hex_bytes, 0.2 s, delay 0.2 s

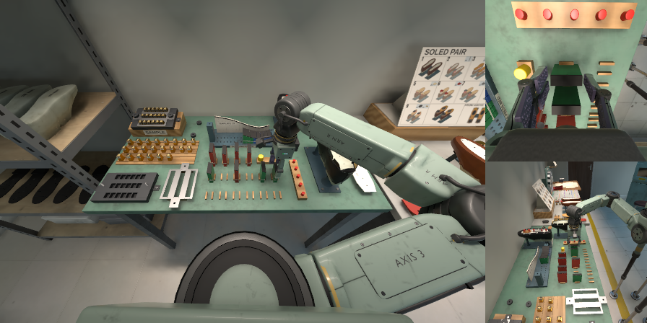R 126 476 368, 0 100 0, 1 0 -100, 58. Base. Head 1 50. Camera 543, 0 77 64, 100 0 0

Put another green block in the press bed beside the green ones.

7FF80B819800800800850800800800800800
